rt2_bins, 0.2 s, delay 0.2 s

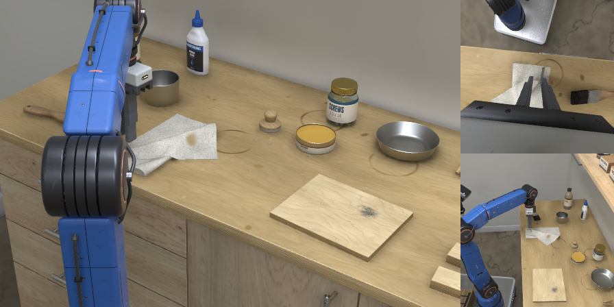R 574 234 65, -1 0 -100, -12 99 0, 22. Camera -310 -912 895, 62 59 -52, 69 -72 2

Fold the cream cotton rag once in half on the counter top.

0 150 108 130 127 127 84 166
